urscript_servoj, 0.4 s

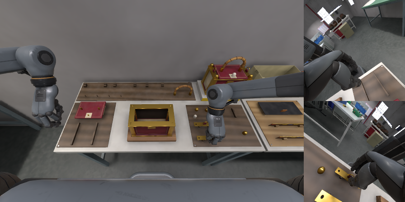R joints 83 74 -123 102 -64 73 26, 331 -286 818, 0 0 -100, -100 -1 0, 20, tips 17 29 124, 25 65 125, 6 65 125, -13 40 67. L joints 93 97 -114 105 -66 98 17, 352 371 969, 1 0 -100, 100 1 1, 33, tips 16 -22 124, 26 -71 125, 6 -71 124, -13 -40 67. Torso joints 661. Base. Head 0 55. Camera 122 0 1405, 57 0 -82, 0 -100 0
servoj([1.4508, 1.2899, -2.1447, 1.7875, -1.1198, 1.2671, 0.4592]) # right
rq_move(202) # right
set_thumb([0.017, 0.029, 0.124]) # right
set_index([0.025, 0.065, 0.125]) # right
set_middle([0.006, 0.065, 0.125]) # right
set_ring([-0.013, 0.040, 0.067]) # right
servoj([1.6257, 1.6933, -1.9840, 1.8302, -1.1529, 1.7148, 0.2997]) # left
rq_move(168) # left
set_thumb([0.016, -0.022, 0.124]) # left
set_index([0.026, -0.071, 0.125]) # left
set_middle([0.006, -0.071, 0.124]) # left
set_ring([-0.013, -0.040, 0.067]) # left
set_torso([0.661])
set_base([0.000, 0.000, 0.0000])
set_head([-0.0009, 0.9604])

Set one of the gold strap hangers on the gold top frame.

servoj([1.4174, 1.2345, -2.1667, 1.7390, -1.1097, 1.2158, 0.4425]) # right
rq_move(242) # right
set_thumb([0.017, 0.035, 0.124]) # right
set_index([0.024, 0.054, 0.125]) # right
set_middle([0.006, 0.057, 0.125]) # right
set_ring([-0.013, 0.040, 0.066]) # right
servoj([1.6671, 1.6883, -2.0341, 1.8309, -1.1476, 1.7034, 0.2970]) # left
rq_move(167) # left
set_index([0.025, -0.071, 0.125]) # left
set_ring([-0.013, -0.040, 0.066]) # left
set_torso([0.662])
set_base([0.000, 0.000, 0.0002])
set_head([0.0012, 0.9598])
